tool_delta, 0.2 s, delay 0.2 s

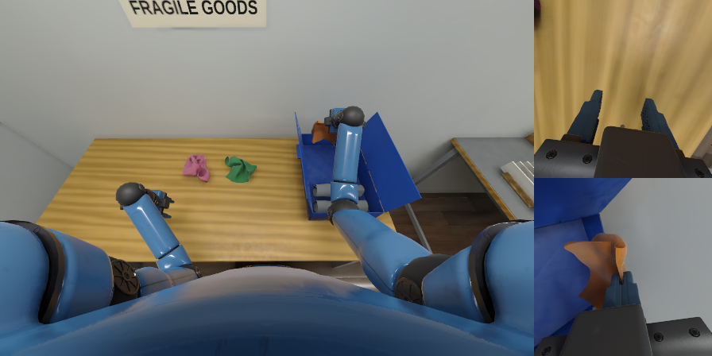R 281 554 642, 0 71 71, 0 -71 71, 3. L -423 718 293, 0 98 18, 0 18 -98, 54. Base. Head 0 58. Camera 830, 0 85 53, 100 0 0

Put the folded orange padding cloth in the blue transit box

R501491573504500500497 L500500500 B500500500
